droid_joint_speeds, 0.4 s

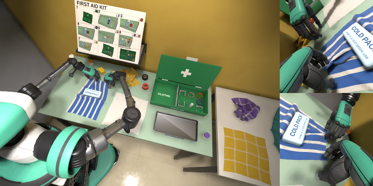R joints 73 42 -79 74 103 -53 -51, 579 -139 60, 4 1 -100, 32 95 3, 41, tips 15 19 124, 21 75 125, 4 75 125, -13 76 121, -28 78 110. L joints 61 9 -44 49 73 -72 -67, 602 21 35, 6 -2 -100, -8 100 -2, 41, tips 15 -19 124, 21 -75 125, 4 -76 125, -13 -75 122, -27 -78 109. Torso joints 270. Base. Camera 26 -458 1019, 48 6 -87, 22 -97 5

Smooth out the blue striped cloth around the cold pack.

[-0.03, -0.39, 0.06, -0.49, 0.10, -0.16, -0.48, 0.57, 0.000, 0.000, 0.000, 0.000, 0.000, 0.000, 0.000, 0.000, 0.000, 0.000, 0.000, 0.000, 0.000, 0.000, 0.000, 0.00, 0.02, 0.02, -0.04, 0.02, -0.01, -0.06, 0.57, 0.000, 0.000, 0.000, 0.000, -0.003, 0.000, 0.000, 0.000, 0.000, 0.000, 0.000, 0.000, 0.000, 0.000, 0.000, 0.000, 0.000, 0.000, 0.000]
